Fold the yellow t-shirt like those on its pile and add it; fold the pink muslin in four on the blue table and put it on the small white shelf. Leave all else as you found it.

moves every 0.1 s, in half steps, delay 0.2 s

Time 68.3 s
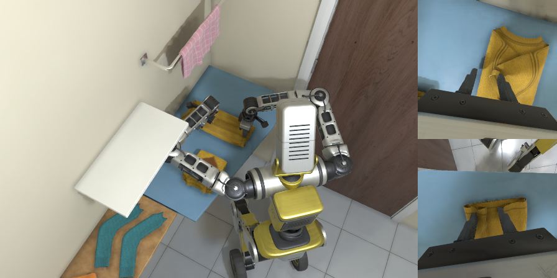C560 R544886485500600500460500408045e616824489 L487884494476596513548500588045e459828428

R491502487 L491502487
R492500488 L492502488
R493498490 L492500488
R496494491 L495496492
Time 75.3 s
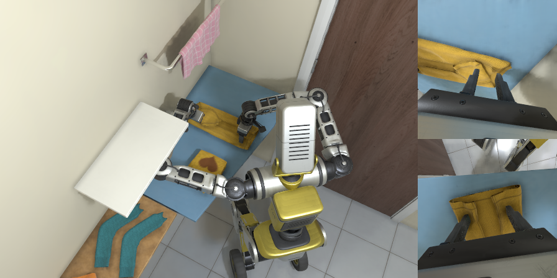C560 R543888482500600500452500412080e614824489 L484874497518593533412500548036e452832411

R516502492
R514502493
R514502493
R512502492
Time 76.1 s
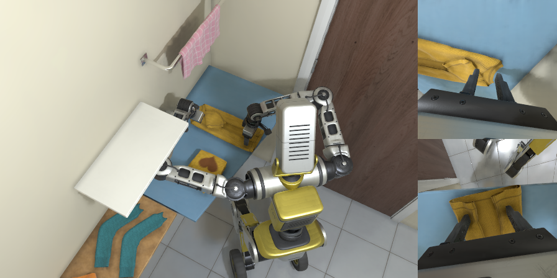C560 R548888479500600500452500412080e619823490 L484874497518593533412500548036e452832411

hold
R500492500
R500482500
R500476500
R498474501
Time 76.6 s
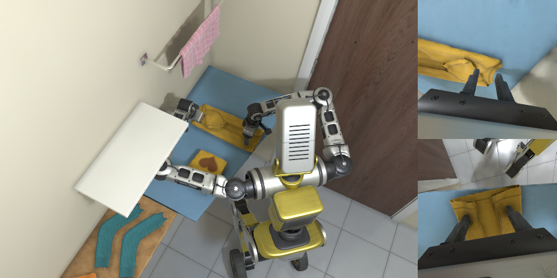C560 R549887479500600500452500412080e620823489 L484874497518593533412500548036e452832411

R498476501499504498500
R496482501499508498496
R496486501496516498500
R497488502494524499500
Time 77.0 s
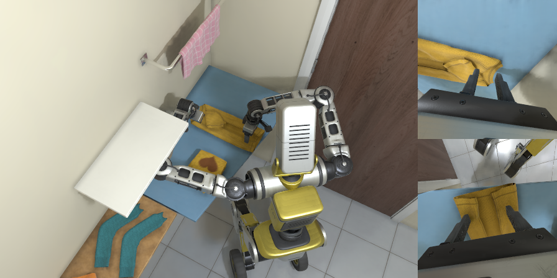C560 R548881479500600500450500413077e620821489 L484874497518593533412500548036e452832411

R495490503492530498500
R495492503492532498493
R493492507492534498500
R494490509492536498496e495490496
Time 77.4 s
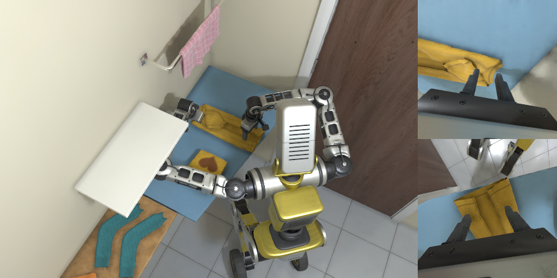C560 R547879479501600495435497424069e619820488 L484874497518593533412500548036e452832411

R490490511492536498500e493494497
R490490514492536498496e492498498
R488492515491536497500
R488492518491538497496
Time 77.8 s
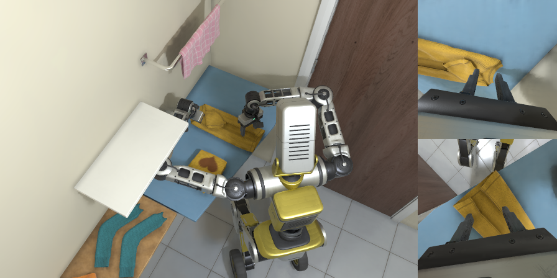C560 R546877481500599488418494444061e618819488 L484874497518593533412500548036e452832411

R486494519491538497500
R485494522492538498496
R484494523492538498500
R482494524492536498496
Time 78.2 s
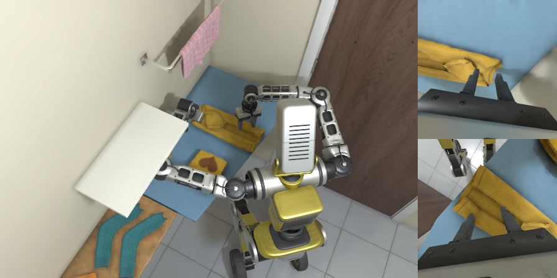C560 R543875484499598482406493466057e616820488 L484874497518593533412500548036e452832411

R483496525492536498500
R482496526492536498500
R483498528493534497500
R483498528493532497494
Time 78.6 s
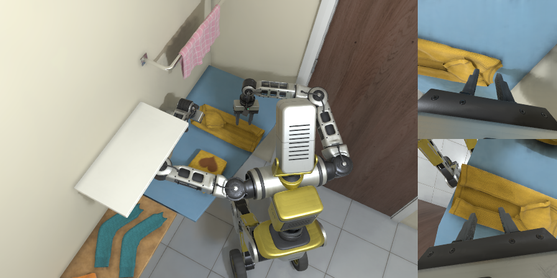C560 R540874490495597477400493493049e613821488 L484874497518593533412500548036e452832411

R483496528492530498500
R481496529492530498500
R482498526493528497500
R483500525494526499493
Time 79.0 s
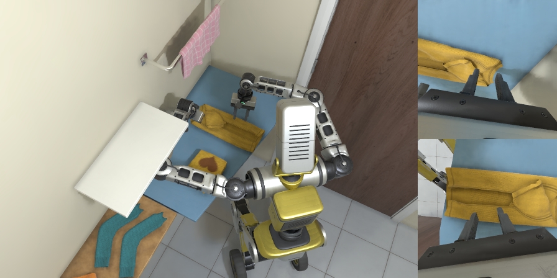C560 R535873496490596472402496521043e609823487 L484874497518593533412500548036e452832411

R483500525496524498500
R485500524496522498500
R485500522497520499500
R489500519497516499500
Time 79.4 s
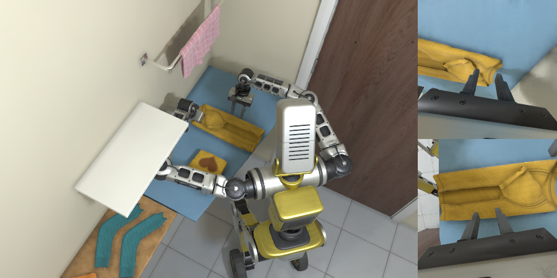C560 R532873502486595471408499539036e604825486 L484874497518593533412500548036e452832411

R493500512497510499500
hold
hold
hold
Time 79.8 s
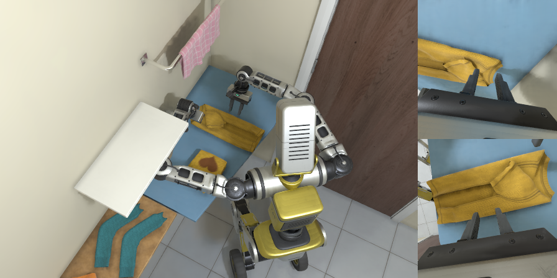C560 R530873505484594470412500548036e600826484 L484874497518593533412500548036e452832411

R501500502 L501500502
B500500502
R504500502 L504500502 B500500504
L504500502 B500500506
R504500502500502500500 L506500506500502500500 B500500507
R507500503 L507500507 B500500508
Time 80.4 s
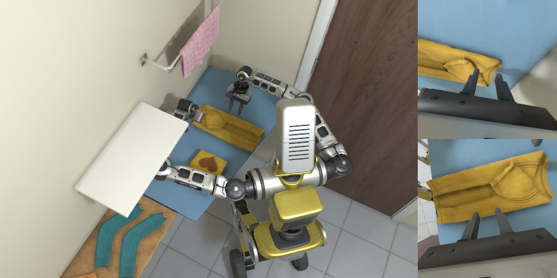C560 R529873505484594470412500547036e600827485 L484874497518593533412500547036e452832410

R511500505500504500500 L508500509500502500500 B500500510
R513500506500504500500 L511500510500504500500 B500500512
R516500506500504500500 L513500513500504500500 B500500513
R517500508500504500500 L515500516500504500500 B500500514
